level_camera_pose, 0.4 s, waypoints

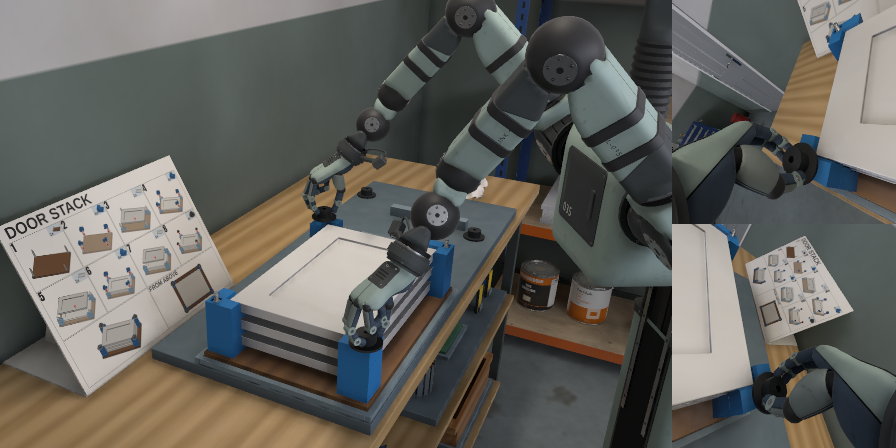R -6 554 1332, 0 100 0, -99 0 -16, 25, tips 13 21 104, 20 57 105, 5 60 105, -8 35 48. L 66 559 863, 1 100 0, 85 0 53, 25, tips 13 -21 104, 20 -60 106, 5 -56 104, -9 -35 48. Base. Camera 716, 1 41 91, 100 -3 0
R499639583500600500401500484025t500500500i500500500m500500500r500500500 L517640466501600500585500553025t500500500i500500500m500500500r500500500 B500500500

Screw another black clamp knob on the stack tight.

R499638583499600500418500558009t501513497i499492498m500491497r499501499 L517640466501600500596499473009t499493499i499510498m500503499
